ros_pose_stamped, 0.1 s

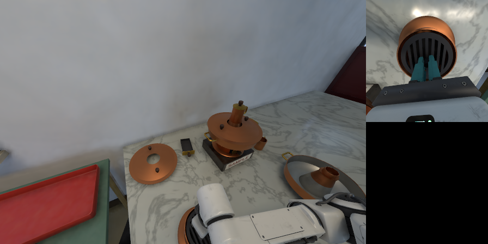R 616 46 94, 0 0 -100, -26 97 0, 13. Base. Camera 524 164 666, 75 -29 -60, -35 -93 0
pose: {position: {x: 0.6158, y: 0.0462, z: 0.0943}, orientation: {x: -0.130, y: 0.992, z: 0.000, w: 0.001}}
gripper: {position: 0.0133}
base: {forward: 0.0000, left: 0.0000, turn_left: 0.000}

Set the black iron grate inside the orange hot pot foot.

pose: {position: {x: 0.6159, y: 0.0462, z: 0.0790}, orientation: {x: -0.130, y: 0.992, z: 0.001, w: 0.001}}
gripper: {position: 0.0000}
base: {forward: 0.0001, left: 0.0001, turn_left: 0.000}
